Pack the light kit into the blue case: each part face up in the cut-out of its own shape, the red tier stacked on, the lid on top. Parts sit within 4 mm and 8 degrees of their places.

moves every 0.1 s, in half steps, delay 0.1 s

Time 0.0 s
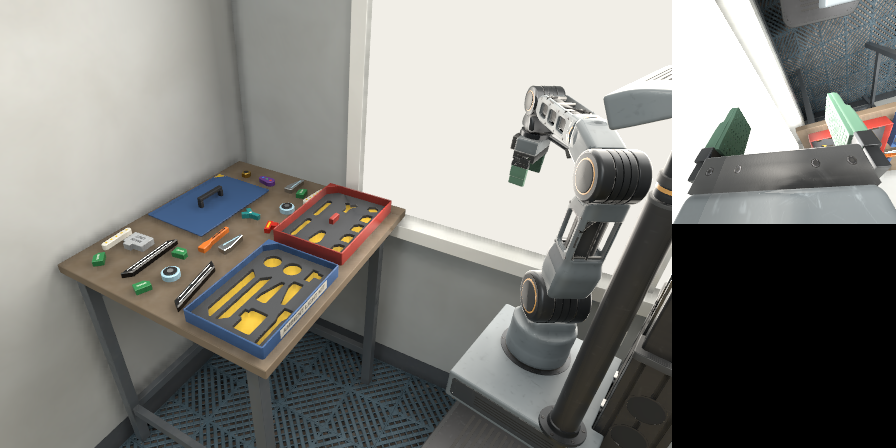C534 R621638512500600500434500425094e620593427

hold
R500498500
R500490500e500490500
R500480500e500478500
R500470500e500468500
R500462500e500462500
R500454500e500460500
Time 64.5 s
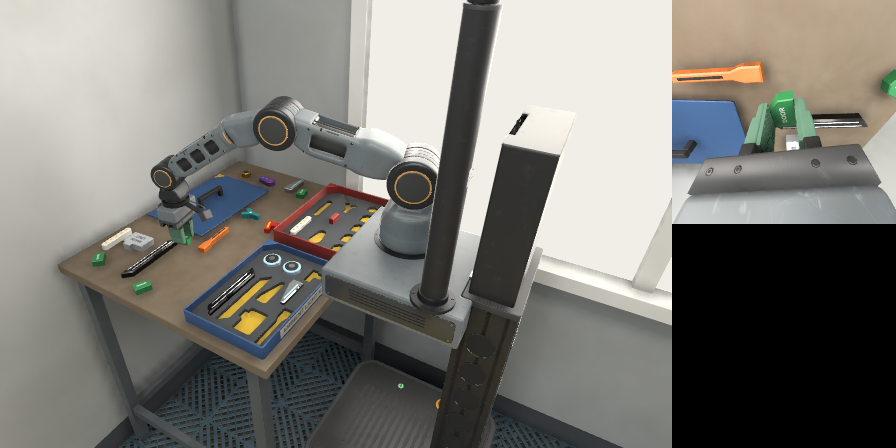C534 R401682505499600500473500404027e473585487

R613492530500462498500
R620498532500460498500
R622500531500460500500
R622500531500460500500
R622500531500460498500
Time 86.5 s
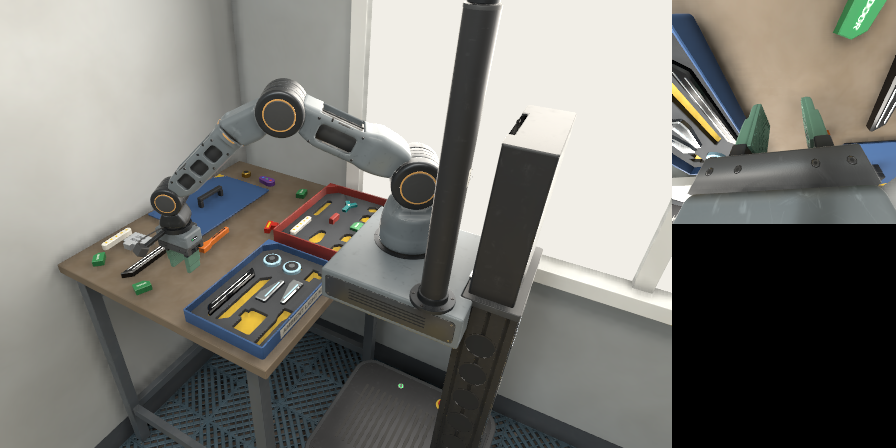C534 R400683475501600500411501546042e471584472

R428502520500498502500
R451502513
R471500508
R486500504
hold
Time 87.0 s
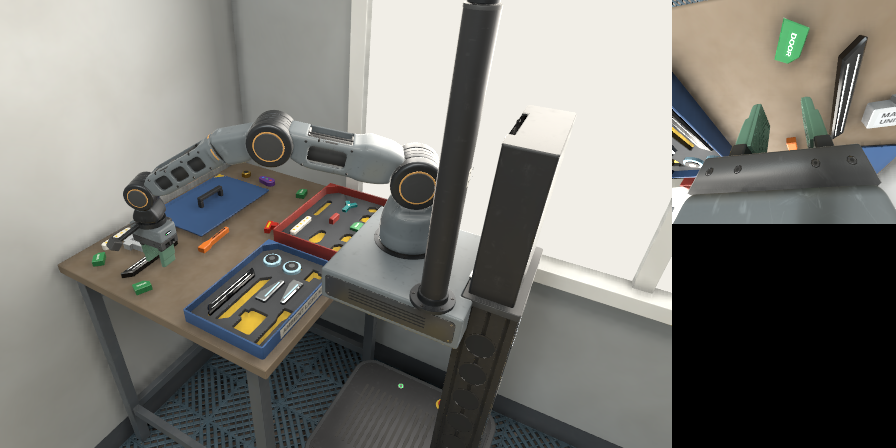C534 R390683478500600500411500545042e467597473

hold
hold
B505500500
B517500500
B531500498
B541499494
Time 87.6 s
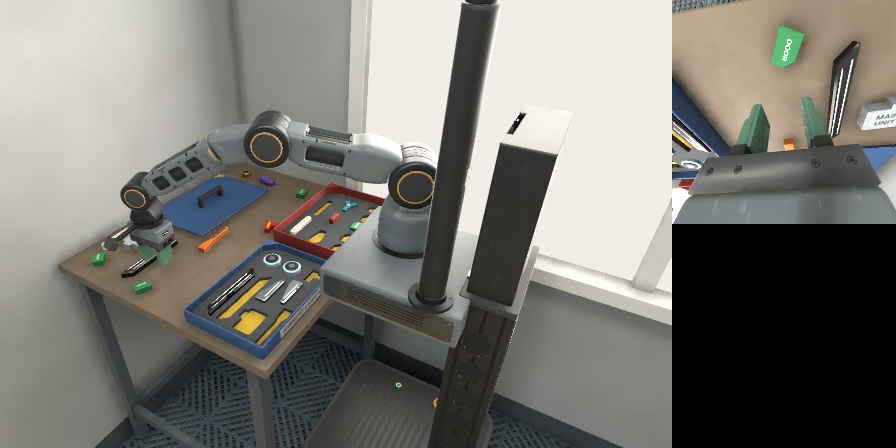C534 R386683478500600500410500544042e460597476

B542499493
B534499496
B519499497
hold
hold
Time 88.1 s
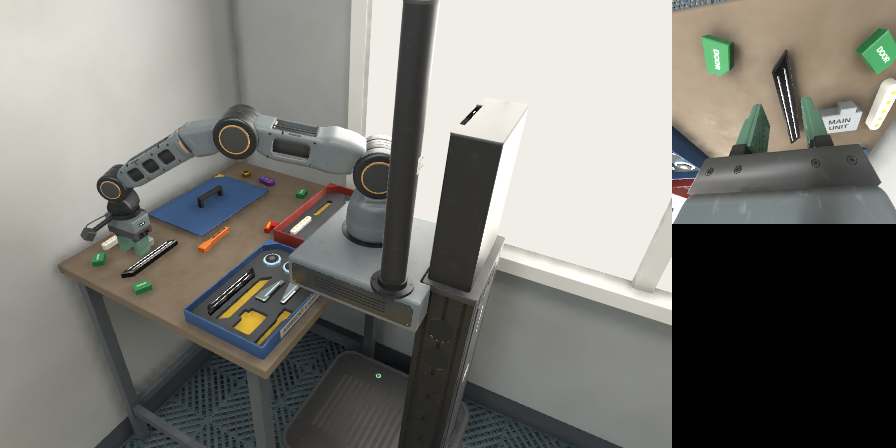C534 R371684490500600500411500546042e448597484

hold
R498500500
hold
hold
hold
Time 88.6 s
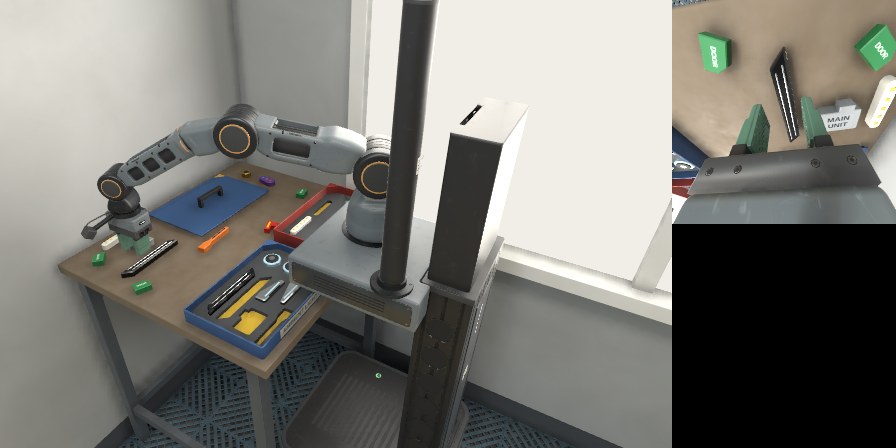C534 R371683489500600500411500545042e448597484

hold
hold
B500500500
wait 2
R500506502
R501514504
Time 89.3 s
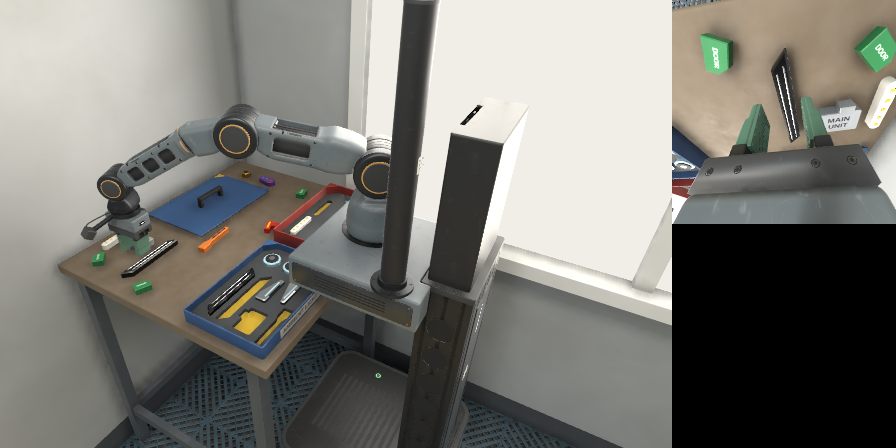C534 R371684489500600500411500545042e448597484

R501526504
R500536502
R500542500
R500540500
R500530500
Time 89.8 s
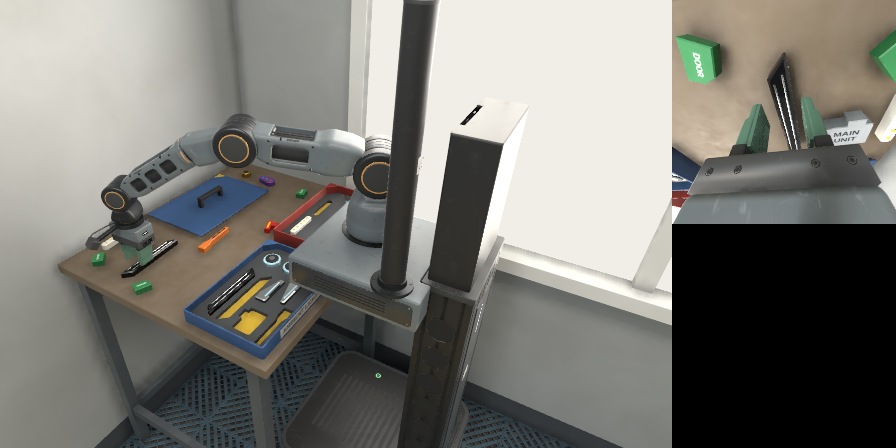C534 R371693489500600500411500545042e446604484

R500518500500500500460
R500508500500500500460
R500502500500500500460
hold
R500498500500500500466
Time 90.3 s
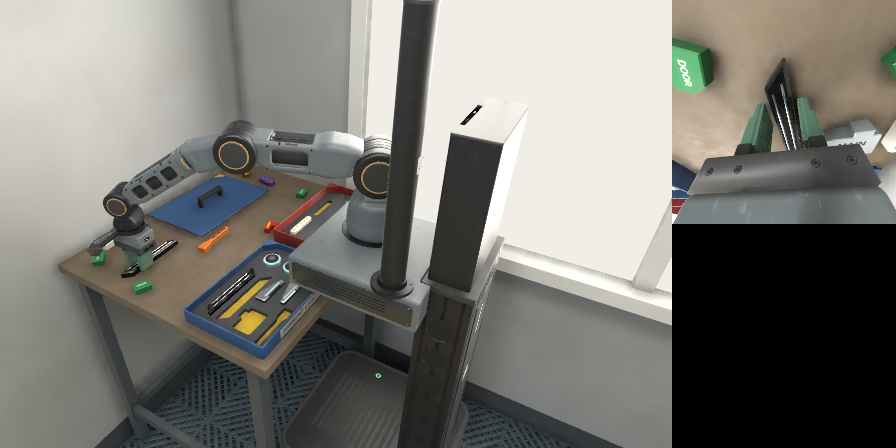C534 R371696489500600500411500545025e446607484

hold
hold
R500488500
R502474500
R509454495
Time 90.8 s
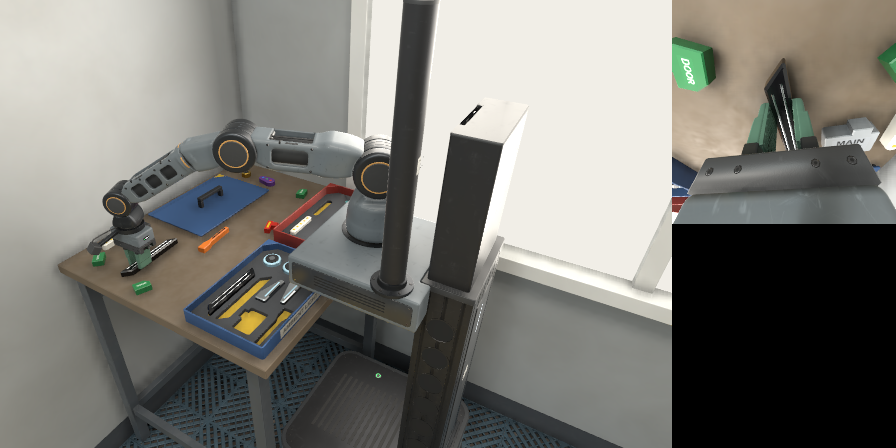C534 R371693489500600500411500545023e446604484

R523440489
R541442478
R562456467500502500500
R582476454
R597492446500502498500
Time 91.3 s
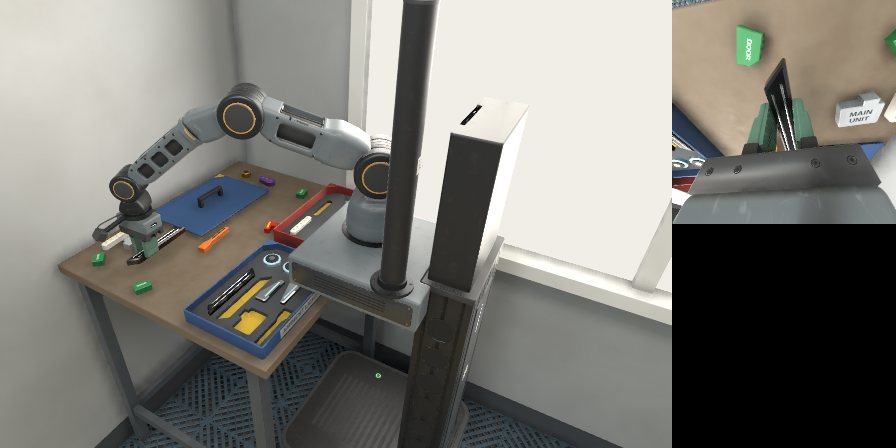C534 R385680481499600500411499546023e454580480

R603498445
R605500443500502498500
R607500442500504498500
R607500442
R607500440500502498500
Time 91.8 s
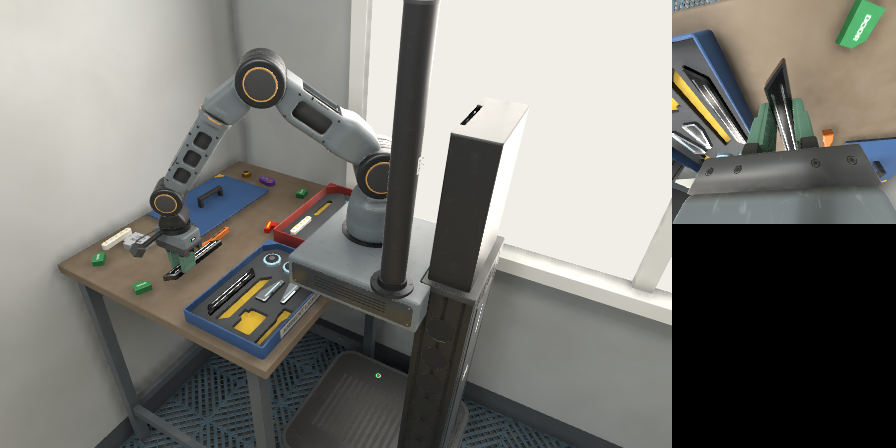C534 R417680463500600500412500548023e466563472

R607500440
R598502448500502500500
R586506453500502500500
R566514464
R545520475
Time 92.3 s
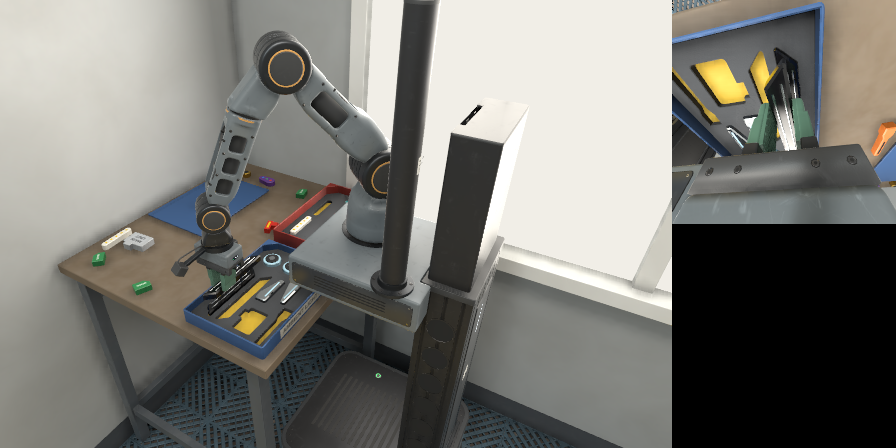C534 R439681451500600500413499549023e475555463

R522516487
R507506495
hold
R500500500
R500500500500502500500
hold
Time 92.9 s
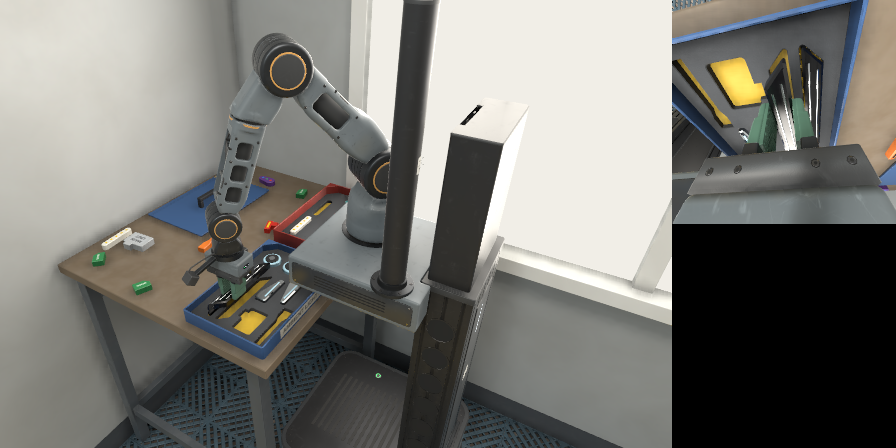C534 R442683450500600500413500550023e475556461

hold
R500506500
R500512502
R500522502
R500530500
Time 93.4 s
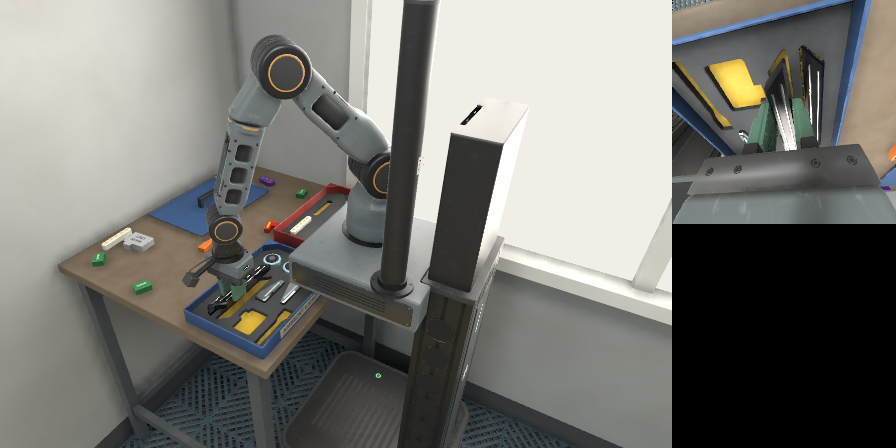C534 R442685450500600500414500550023e473558461

R500528500
R500522500
R500518500
R500514500
R500508500
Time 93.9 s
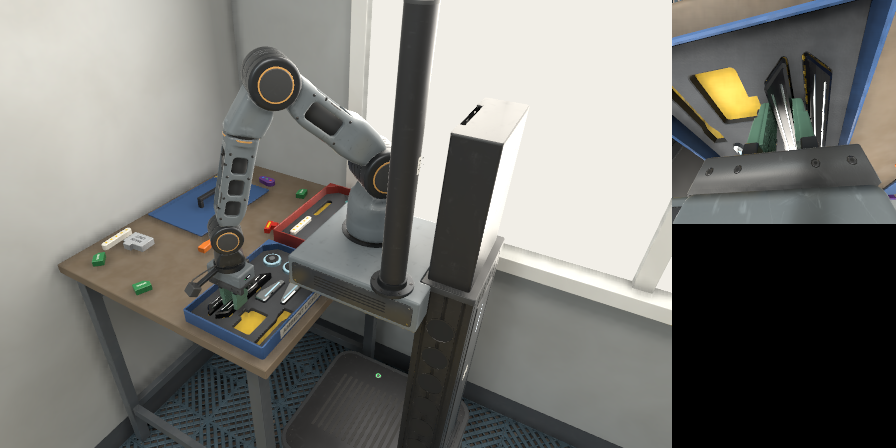C534 R442692450500600500414500550023e469562459

R500504500
hold
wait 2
R500500502500500500510
R500500502500500500507
hold
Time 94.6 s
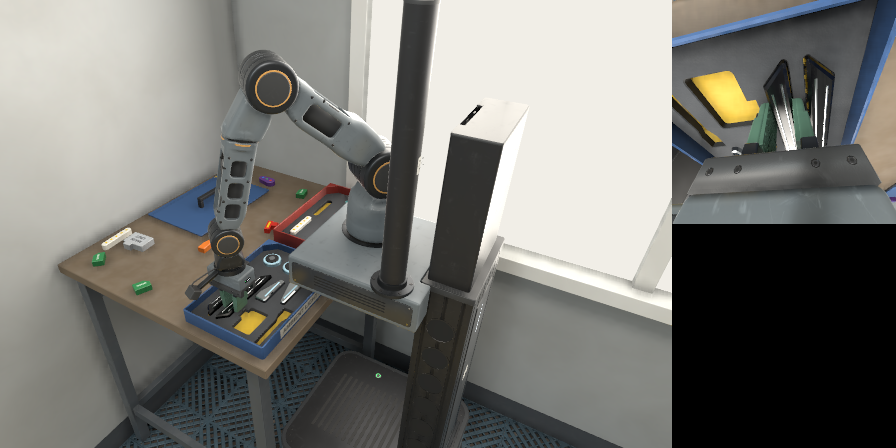C534 R442693450500600500414500550023e468563459

hold
hold
hold
R500494500
R500484500
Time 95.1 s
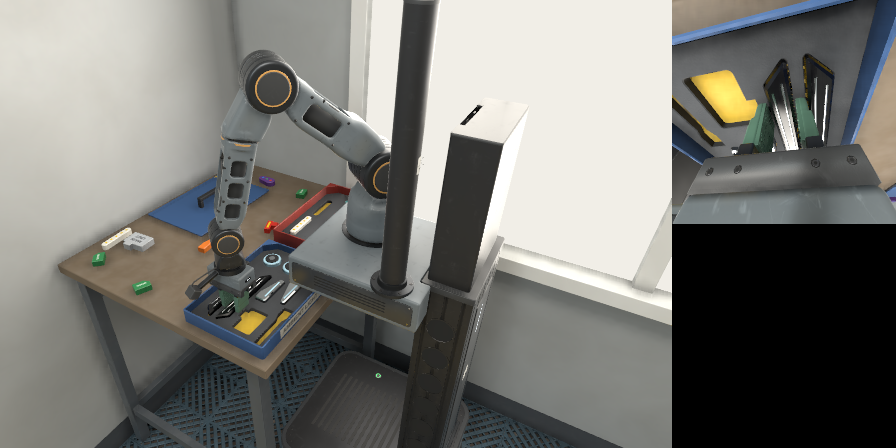C534 R442693450500600500414500550030e468562459

R496470501500498500500
R488456504500494500500
R471458508500484500528
R447472514500472498500
R426488519500460498500
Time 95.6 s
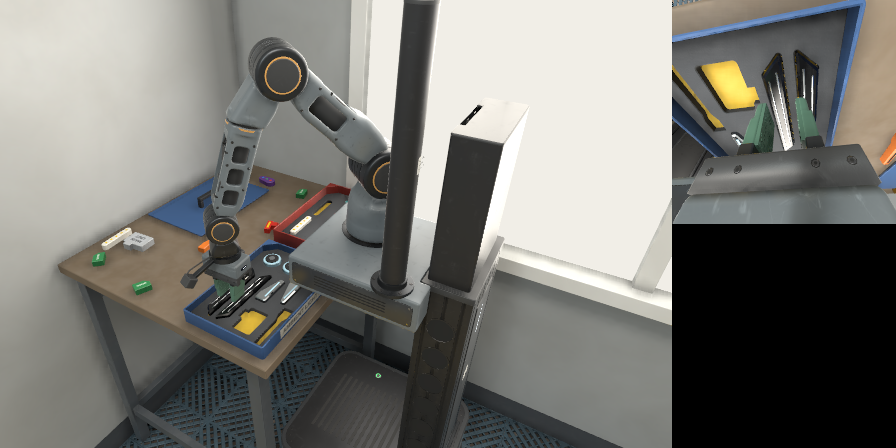C534 R436683452500600500408500539030e472558463

R406496523500450500500
R395498527500444500500
R389500530500440500500
R387502530500438502500
R387500530500438502500
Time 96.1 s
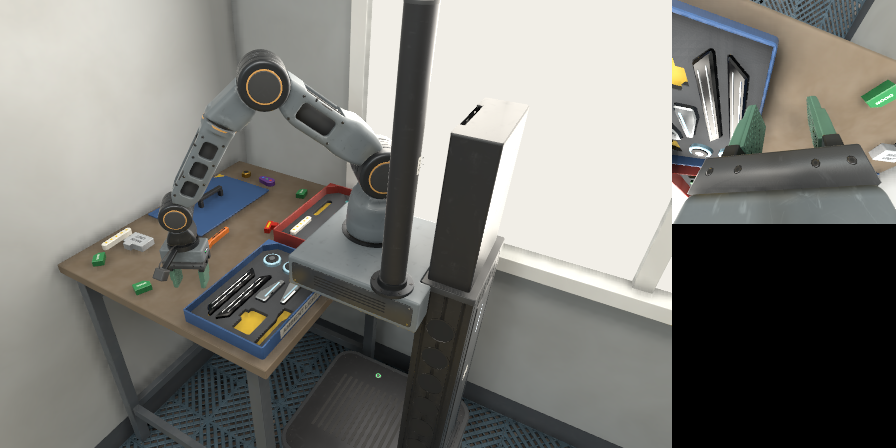C534 R410683459501600500400501492058e461569469

R393502527500442500500
R402508524500448500500
R422516521500456502500
R443522514498468502500
R465520509498480502500
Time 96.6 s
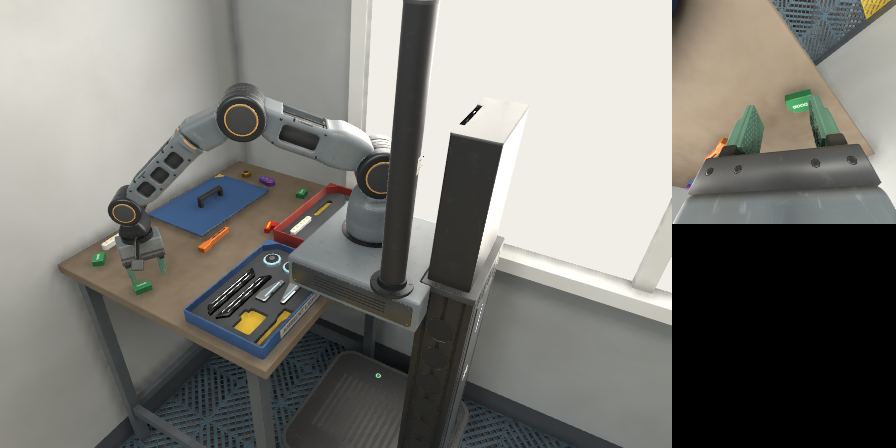C534 R383686466501600500418501443058e451587473

R484510504500492502500
R496502501
R498500498
R500502498500500500500
R500500500
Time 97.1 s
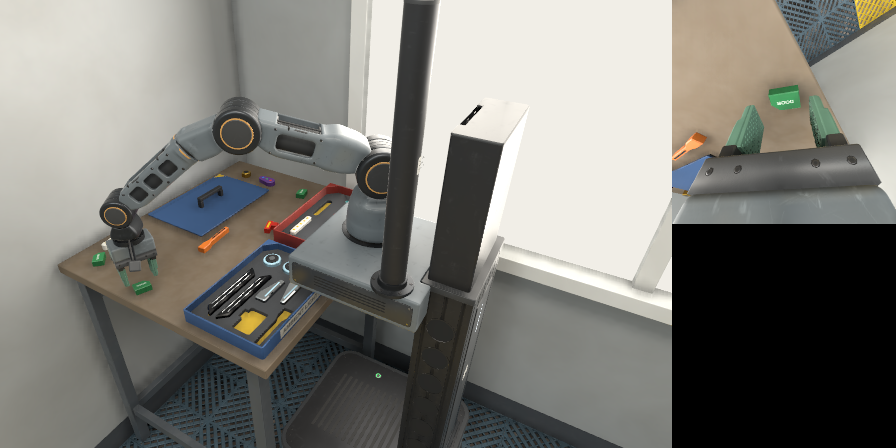C534 R380688467500600500420500440058e450590473

hold
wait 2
R500506500
R500514500
R500526500
R502534500
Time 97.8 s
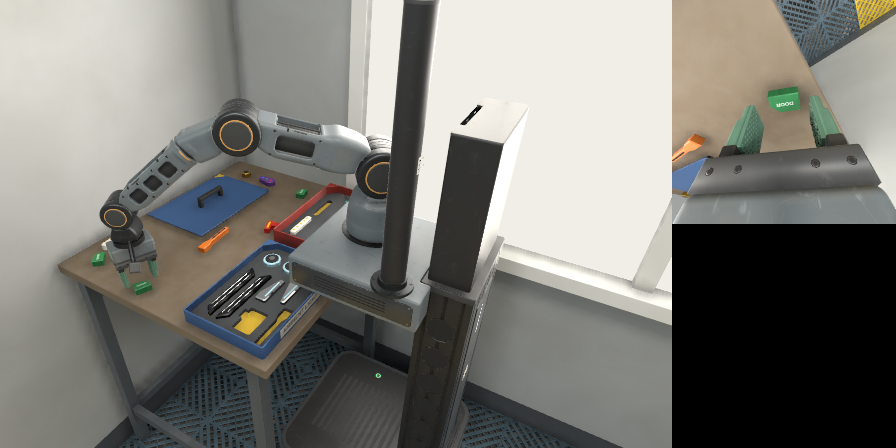C534 R380690467501600500420500440058e449592473

R500528500500500502500
R500518500500500502460
R500508500500500500460
R500502500500500500460
hold
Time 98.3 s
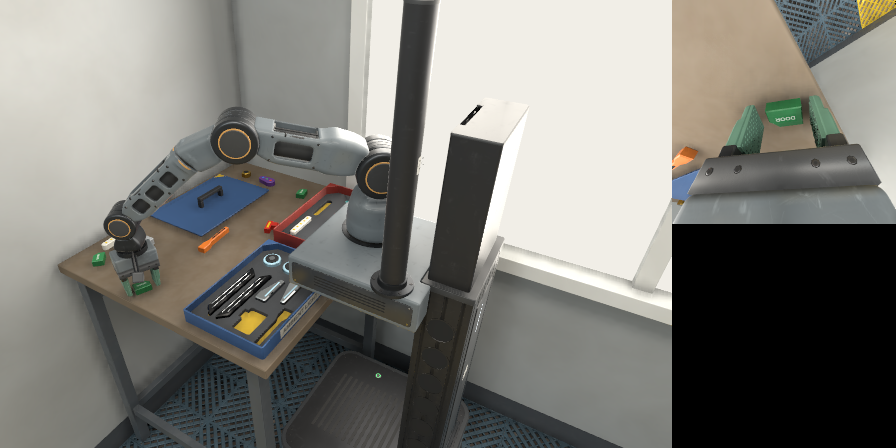C534 R380696467500600500420500440058e448595473

hold
R500500500500500500460
R500500500500500500460
R500500500500500500490
R500498500500500500490
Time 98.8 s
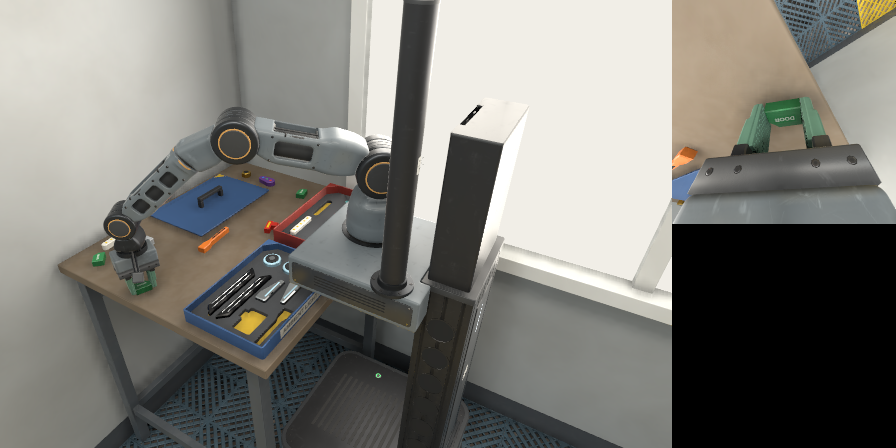C534 R381696467500600500420500440039e448595473

R500490500500500500490
R500476502
R504454512500498500500
R510438527
R517442552500498500500
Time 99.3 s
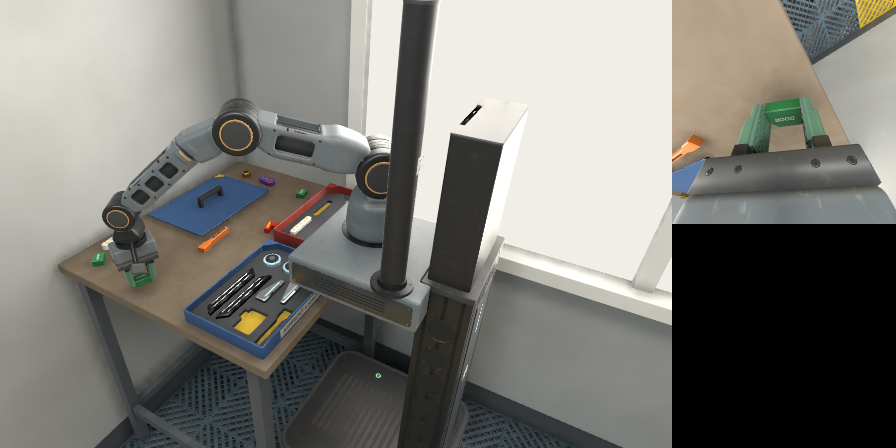C534 R382686469500600500420500440039e451587474

R525458579500496498500
R537478602500494498500
R547492615500494500500
R553498616500492500500
R556500611502492500500
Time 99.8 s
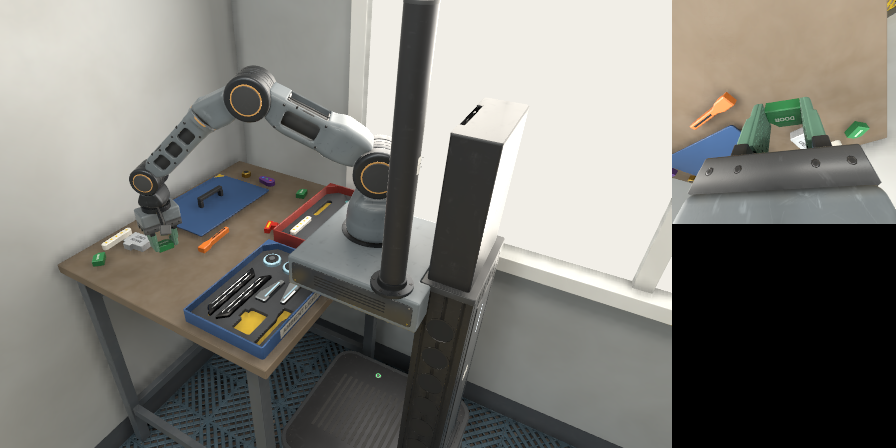C534 R395680500500600499424499435039e457575488

R560502607502492500500
R563500602500492500500
R568500595500494500500
R571500587502494498500
R574500580502492498500
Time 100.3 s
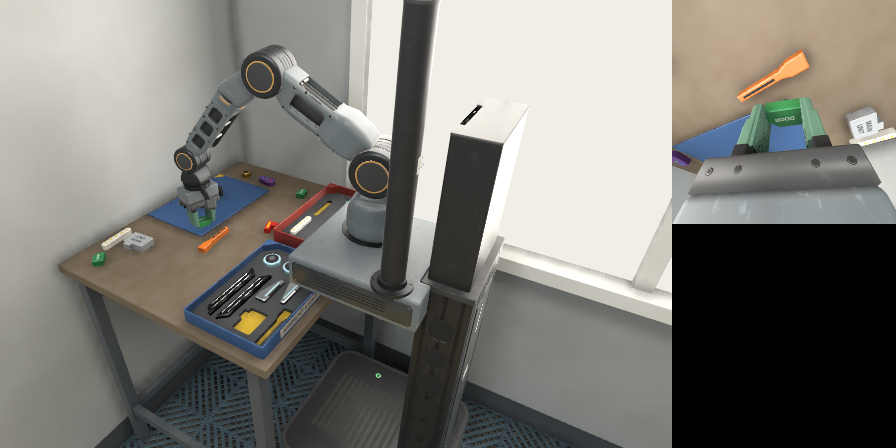C534 R414680526500600500429500429039e465568503

R579500574500492500500
R583500569500492500500
R586500563502492500500
R589500556502494500500
R592498550500494498500
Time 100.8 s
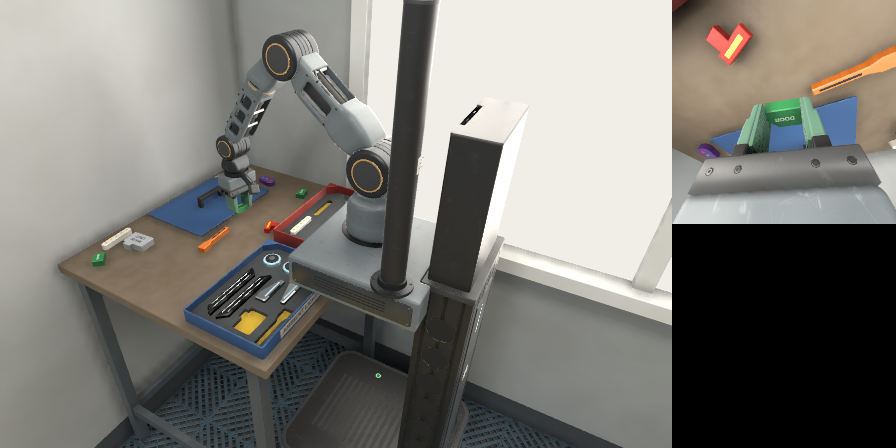C534 R435680542499600500434499425039e477562513

R597498543500492498500
R600500536500492500500
R603500530502492500500
R607500525502494498500
R610500519500494498500
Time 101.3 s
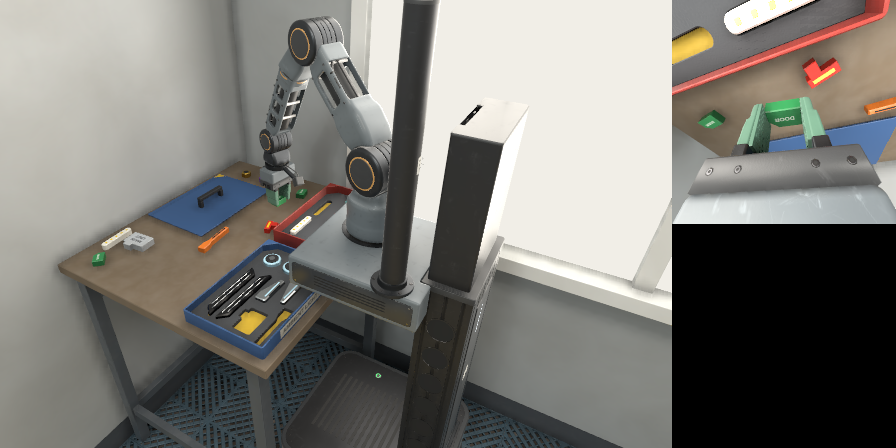C534 R464680551499600500440500420039e491556519

R615500512500492500500
R620500505500492500500
R621500499500492498500
R624500493500492498500
R628500488500494498500
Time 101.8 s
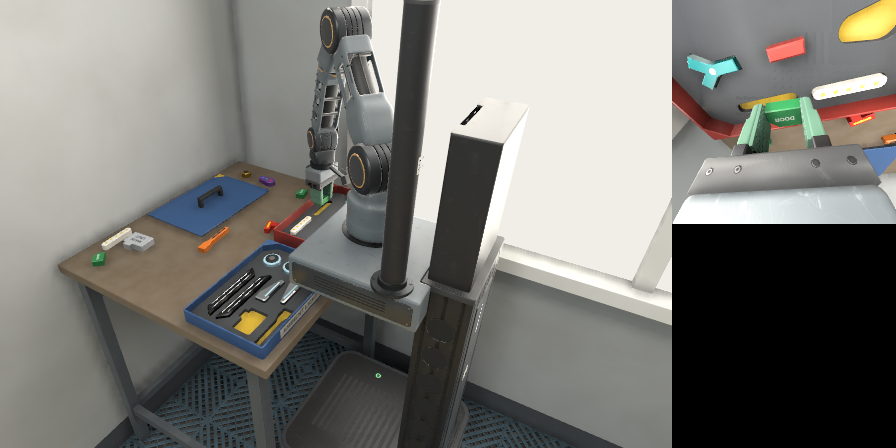C534 R497680551499600499446499416039e509551522

R623500483502494498500
R610500480502494498500
R584502482500496498500
R559504488
R531504494500498498500
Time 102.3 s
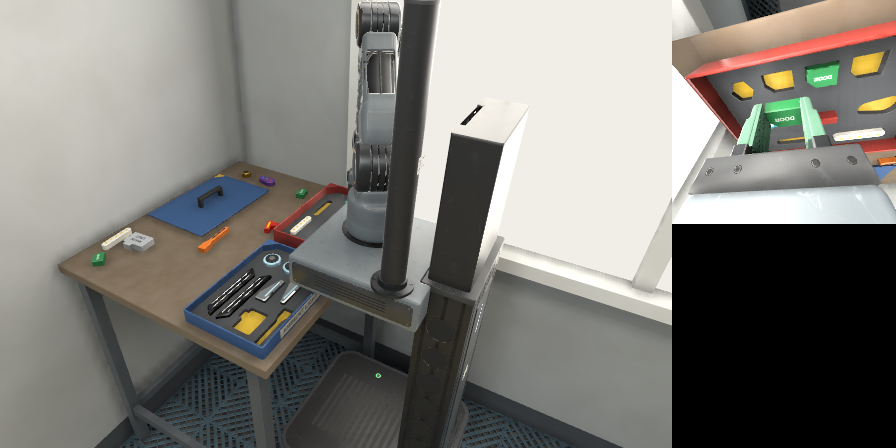C534 R523680546499600500449499414039e524549522

R512504498
hold
hold
hold
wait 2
R500506500
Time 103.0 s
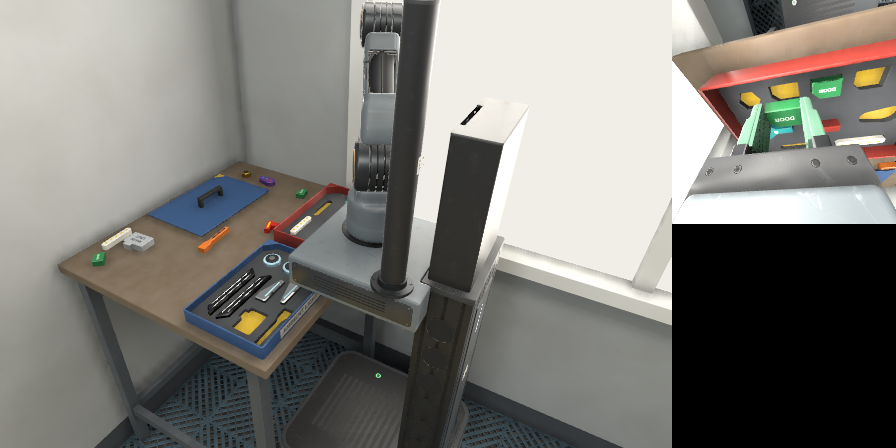C534 R525681545500600500450500413039e525549522

R498514498
R498526498
R500534500
R500534500
R500528500
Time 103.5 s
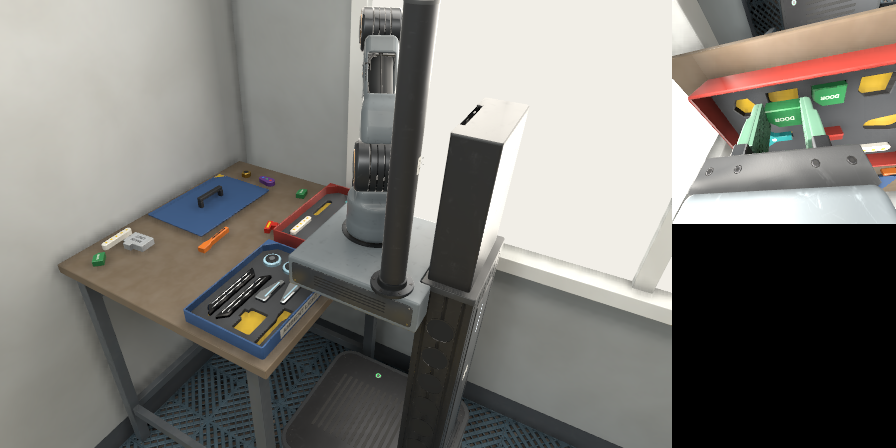C534 R525687545500600499450500413039e525555529

R500522500
R500516500
R500510500
R500506500
hold
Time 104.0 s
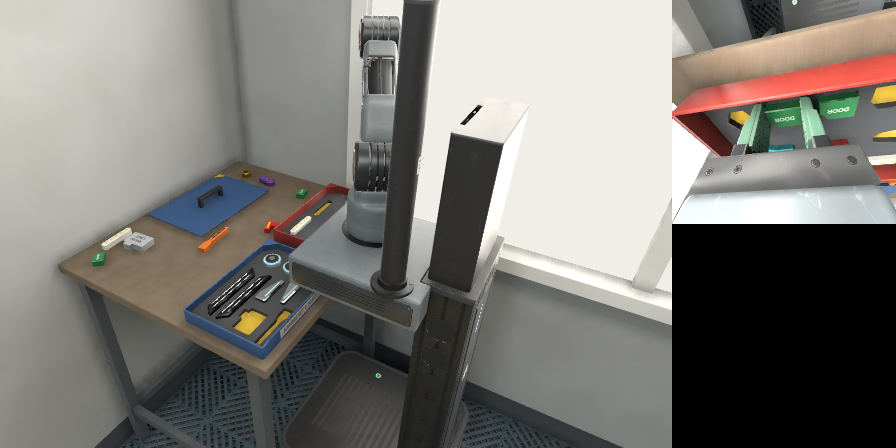C534 R525692545500600500450500413039e525558533

hold
R500500500500500500510
R500500500500500502507
hold
R500500500500500500500
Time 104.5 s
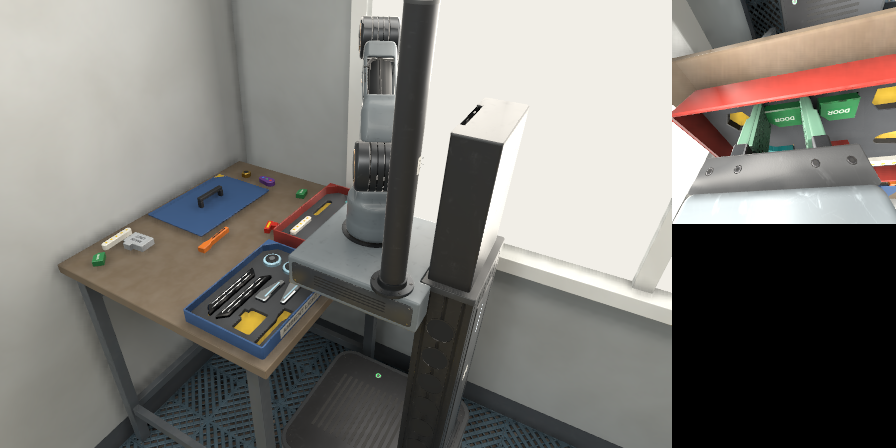C534 R525692545500600500450500413039e525558533

hold
hold
hold
hold
R500498500
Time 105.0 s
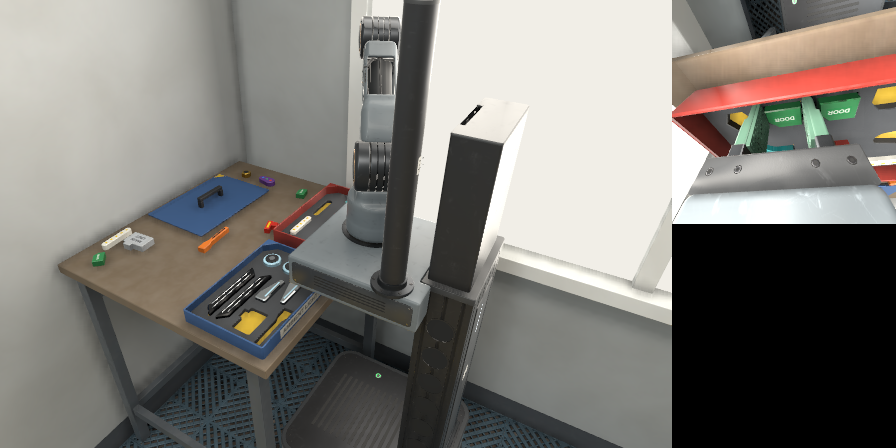C534 R525692545500600500450500413046e525558533

R500488500
R498474500
R489460508
R474456518500500500508
R452470533500502500500
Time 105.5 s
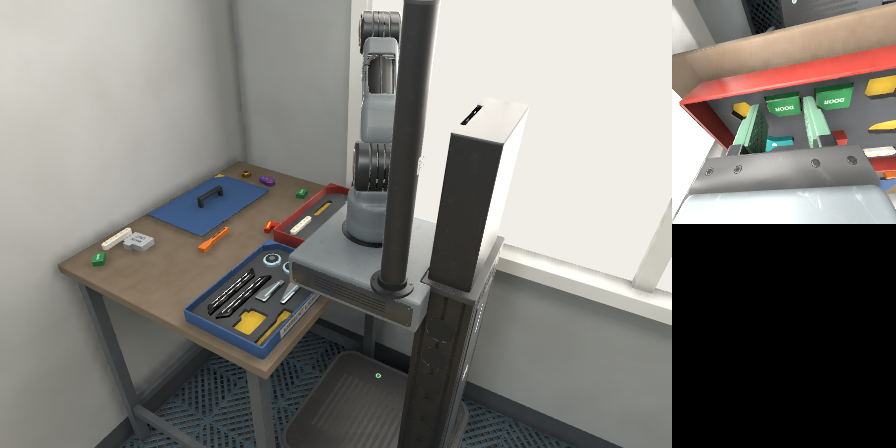C534 R523685546500600500450500413046e523552526

R432488550500504500500
R414498565500504500500
R401500573500504500500
R396500575500504502500
R394500576500504502500
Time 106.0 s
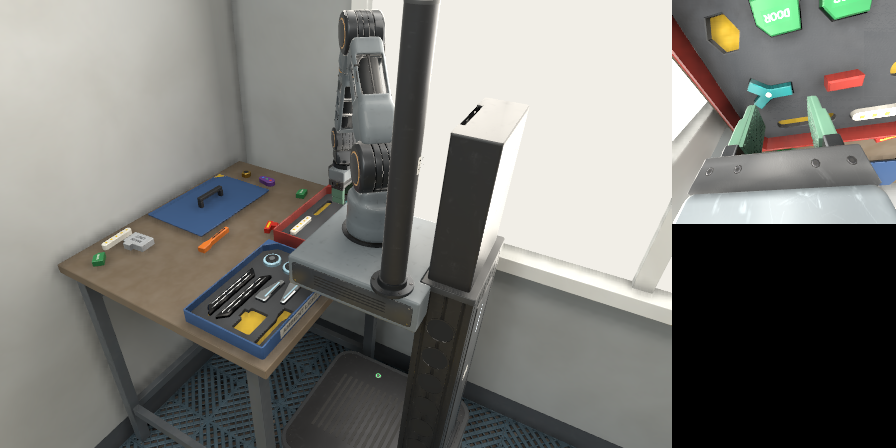C534 R501683563500600500447500415054e509557529

R396500577500504502500
R396500577500504500500
R394502578500504500500
R394502578500504502500
R396500577500506502500
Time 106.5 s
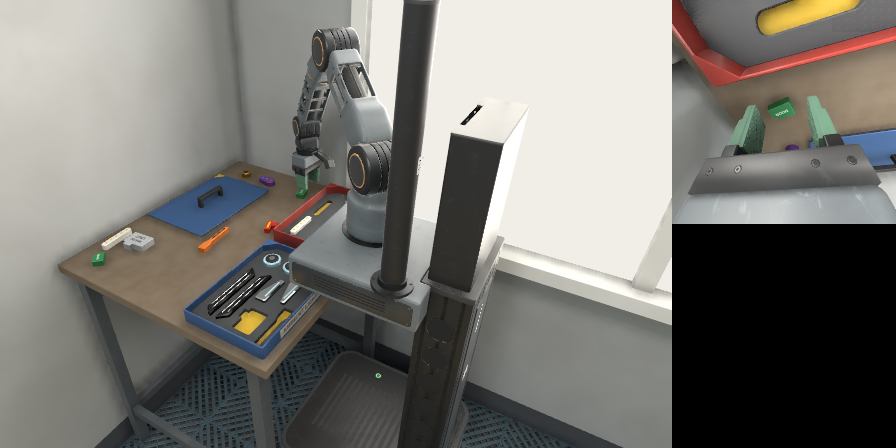C534 R472683585500600499444500417054e495570537

R396502575
R401506571502504502500
R412510565502504502500
R435518552
R454526535500502502500
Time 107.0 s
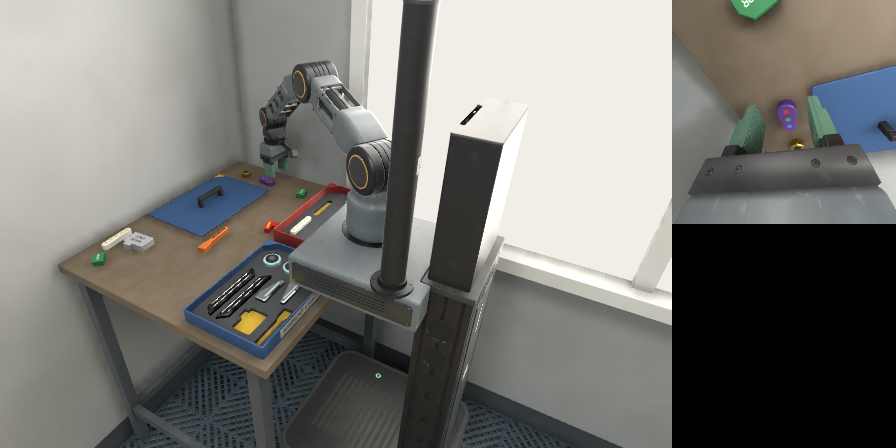C534 R446684605500600500441500419054e484594543

R477520519
R493510507
R500502502
R500500502
hold
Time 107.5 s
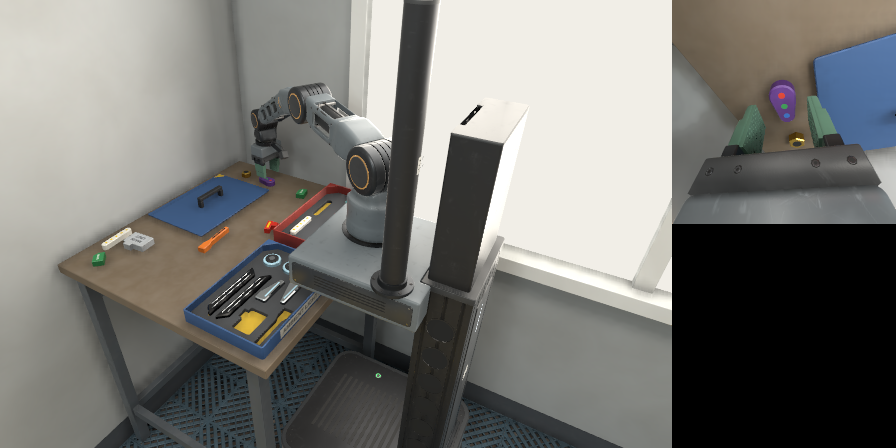C534 R441688609499600500440500420054e483602544

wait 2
R500506500500498500500
R500516502
R502528502500498498500
R502534500
R500528500
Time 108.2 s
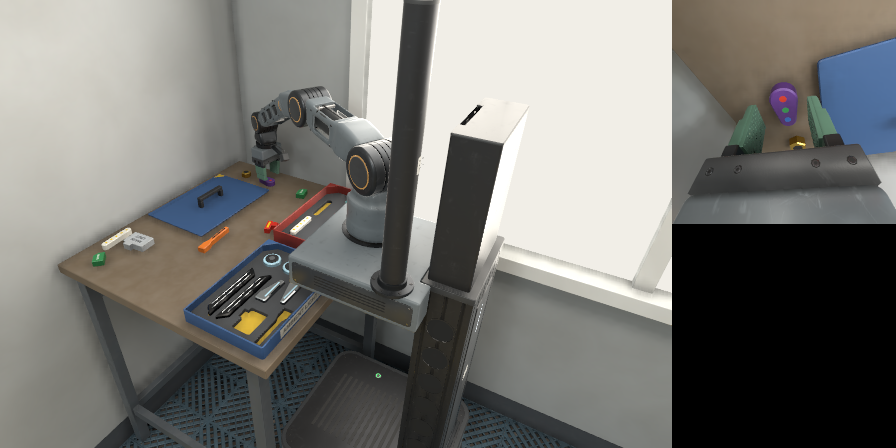C534 R442692609500600500441500419054e483606545

R500518500500500502460
R500510500500500502460
R500504500500500500460
R500500500500500500460
R500498500500500500460
